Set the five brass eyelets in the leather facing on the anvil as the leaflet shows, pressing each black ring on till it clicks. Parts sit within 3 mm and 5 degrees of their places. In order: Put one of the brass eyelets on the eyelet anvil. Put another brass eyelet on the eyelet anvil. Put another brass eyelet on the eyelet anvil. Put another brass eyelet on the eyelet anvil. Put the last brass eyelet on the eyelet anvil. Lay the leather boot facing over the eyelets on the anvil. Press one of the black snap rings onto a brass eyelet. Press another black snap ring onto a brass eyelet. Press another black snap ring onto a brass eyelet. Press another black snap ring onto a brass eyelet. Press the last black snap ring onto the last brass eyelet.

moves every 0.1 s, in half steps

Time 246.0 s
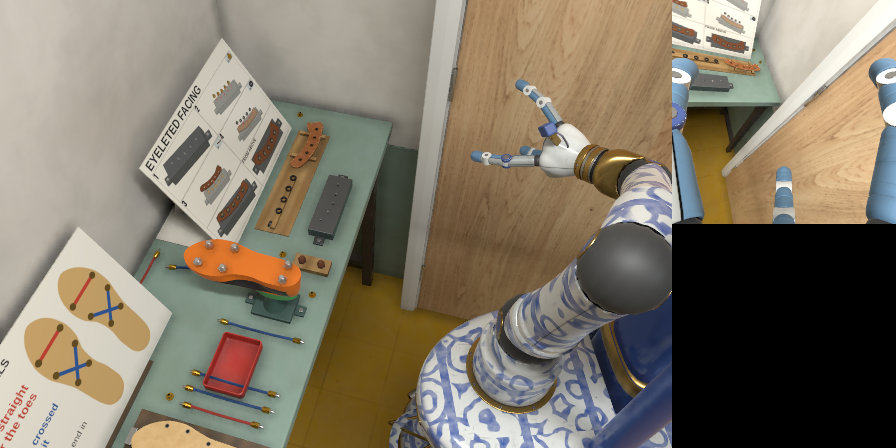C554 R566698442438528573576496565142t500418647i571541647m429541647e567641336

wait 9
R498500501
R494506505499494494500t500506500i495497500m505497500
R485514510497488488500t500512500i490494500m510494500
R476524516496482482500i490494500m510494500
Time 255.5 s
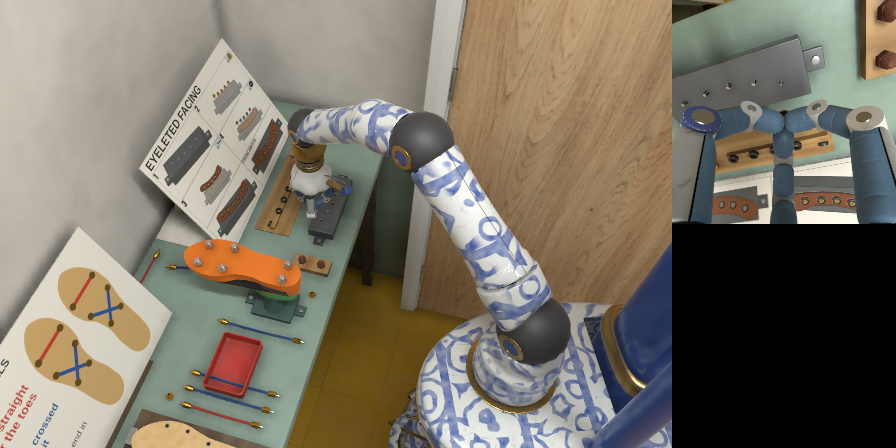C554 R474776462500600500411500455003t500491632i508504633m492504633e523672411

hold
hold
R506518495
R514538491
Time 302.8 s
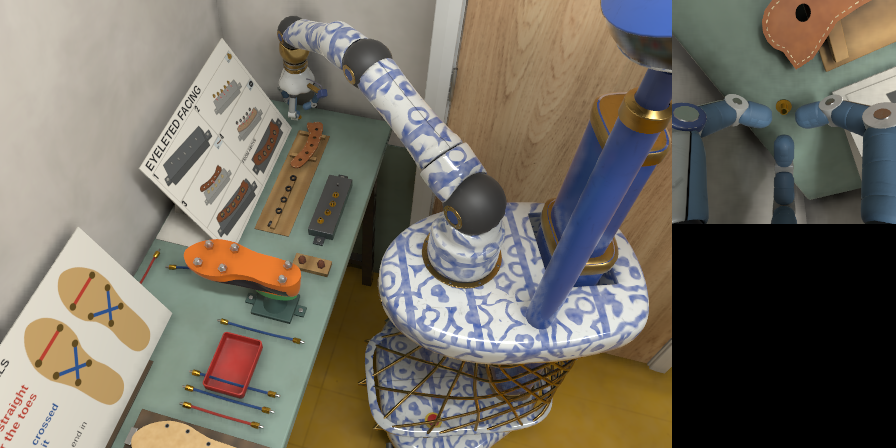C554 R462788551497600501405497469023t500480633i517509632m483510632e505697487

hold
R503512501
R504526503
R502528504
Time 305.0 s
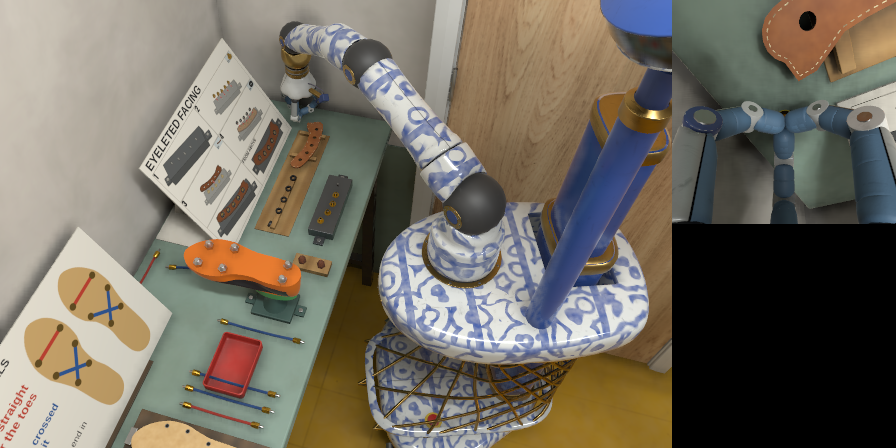C554 R463790550497600501405497468003t500492632i508505632m491505633e506696486

R529462426500480500500t500504497
R534468408499476498500
R535472403499474498500
R533478402498472496500
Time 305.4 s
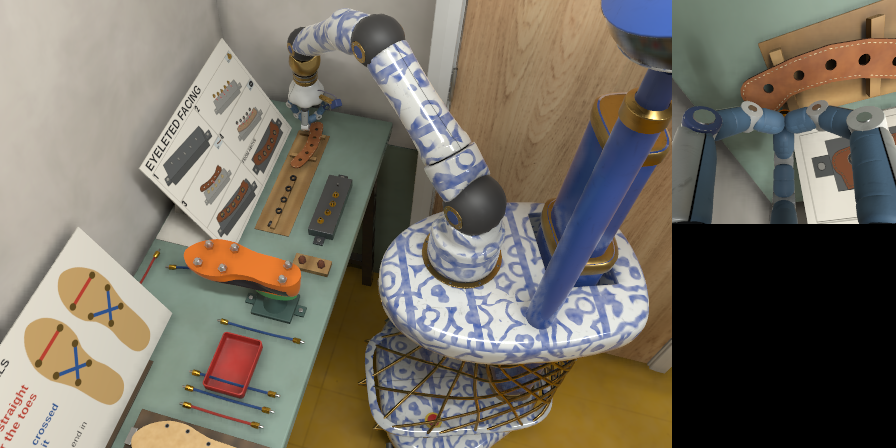C554 R469784533497600501411498454003t500492632i508505632m491505633e510675477

R534482399498470496500
R532486400498470496500
R534490399498470496500
R531494398498470496500
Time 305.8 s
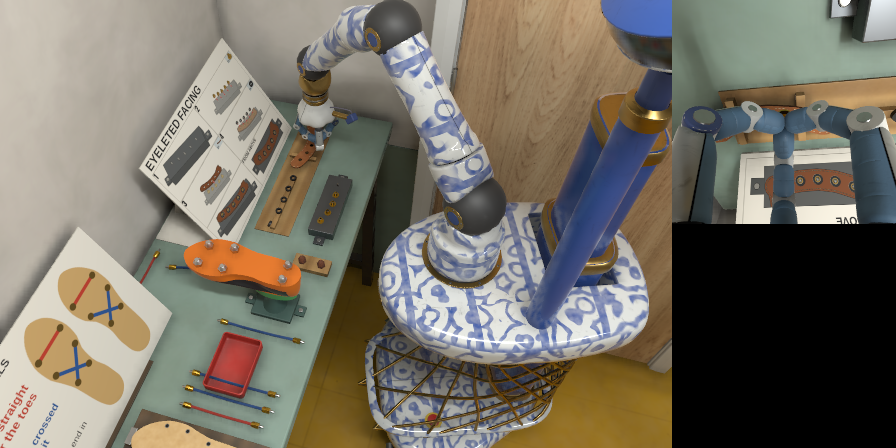C554 R477781513498600501423499437003t500492632i508505632m491505633e515662467

R528494398498470496500
R529492404499472498500
R526492412499476498500t500504498i495496497
R520492435499482498500
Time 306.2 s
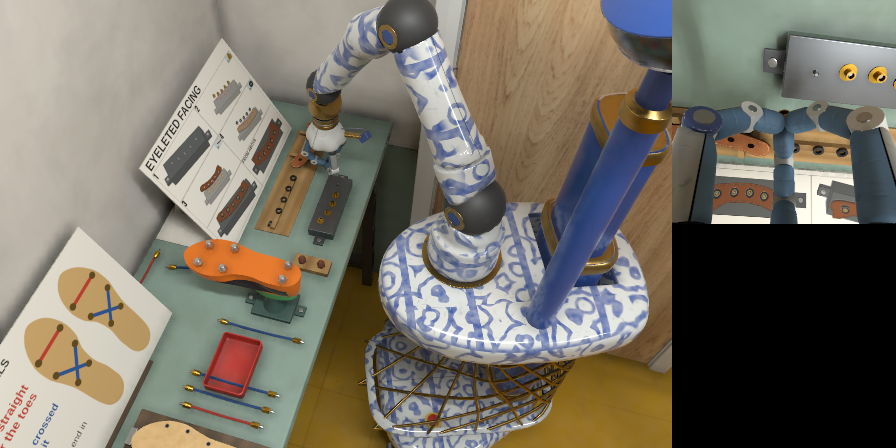C554 R482779495499600501435500424003t500492632i508505632m491505633e520653457

R512492456496488497500
R507496477
hold
hold
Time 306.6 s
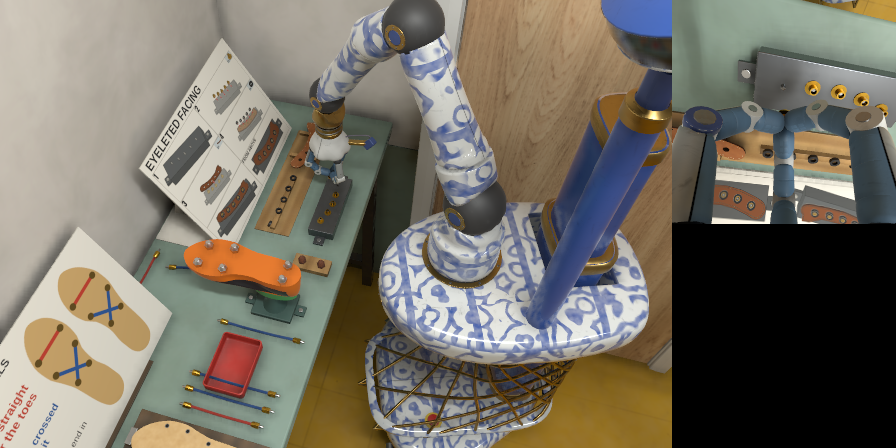C554 R484778487500600500441500419002t500492633i508504633m491505633e522651454

R500500500500500500500
hold
hold
R509514500
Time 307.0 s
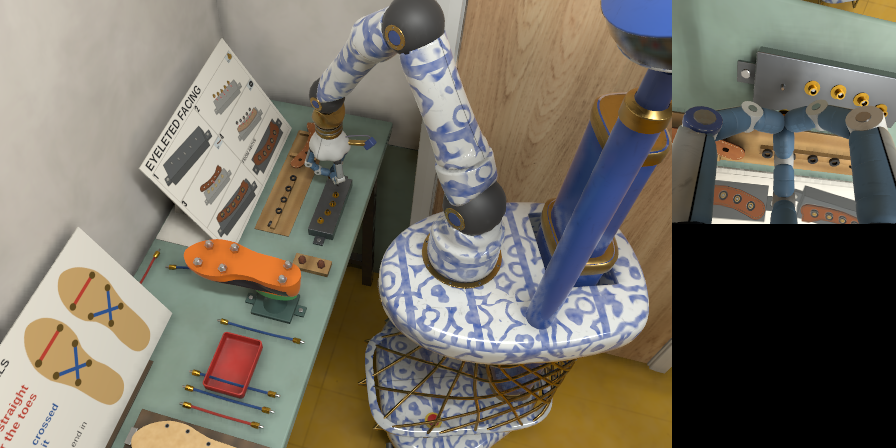C554 R484778487500600500441500419002t500492633i508504633m491505633e521651454

R516528501
R516534501
R513532498
R508526498
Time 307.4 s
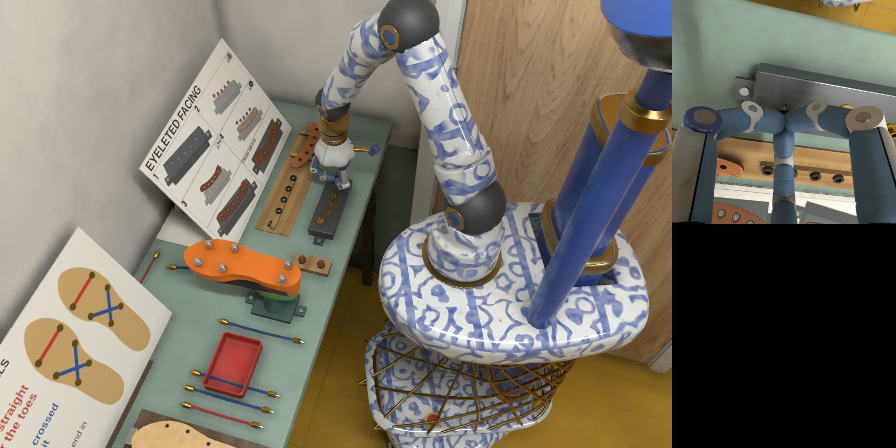C554 R487784487500600500441500419002t500492633i508504633m491505633e520653457

R503518501
R500510500
hold
hold
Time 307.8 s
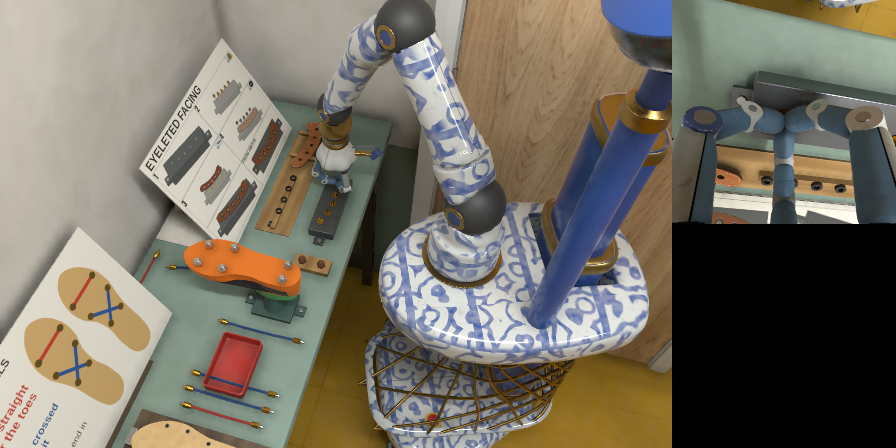C554 R488787487500600500441500419002t500492633i508504633m491505633e519654458

Rt500502499i497498498m503498498
Rt500500501i499500500m501500500
Rt500499500i501501500m499501500
Rt500498500i502501500m498501500
Rt500497500i503502500m497502500
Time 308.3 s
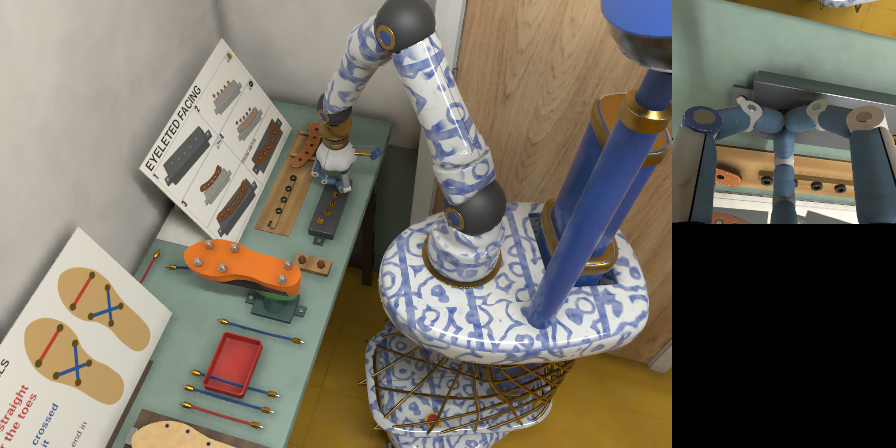C554 R488787487500600500441500419004t500491633i509505633m491505633e519654458

Rt500496500i503502500m497502500
Rt500491500i507504500m493504500
Rt500487500i511506500m489506500
Rt500483501i514509500m485508500
